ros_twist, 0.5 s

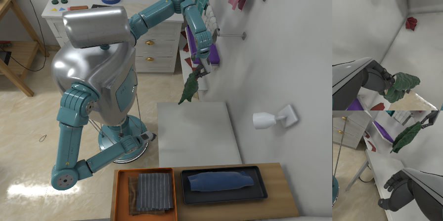R 311 -156 92, 5 7 -100, 52 85 9, 32, tips 15 23 124, 21 70 126, 4 71 125. L 470 219 348, -38 -1 -93, -93 -2 38, 0, tips 16 -43 124, 24 -49 125, 4 -46 125. Base. Camera 459 -493 1079, -9 50 -86, 95 31 8

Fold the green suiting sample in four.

right_twist: {linear: {x: 0.000, y: 0.000, z: 0.000}, angular: {x: 0.00, y: 0.00, z: 0.00}}
right_gripper: {position: 0.032}
right_thumb: {thumb_x: 0.000, thumb_y: 0.000, thumb_z: 0.000}
right_index: {index_x: 0.000, index_y: 0.000, index_z: 0.000}
right_middle: {middle_x: 0.000, middle_y: 0.000, middle_z: 0.000}
left_twist: {linear: {x: 0.038, y: -0.063, z: -0.001}, angular: {x: -0.01, y: -0.01, z: -0.10}}
left_gripper: {position: 0.000}
left_thumb: {thumb_x: 0.000, thumb_y: 0.000, thumb_z: 0.000}
left_index: {index_x: 0.000, index_y: 0.000, index_z: 0.000}
left_middle: {middle_x: 0.000, middle_y: 0.000, middle_z: 0.000}
cmd_vel: {linear: {x: -0.016, y: 0.011}, angular: {z: 0.116}}
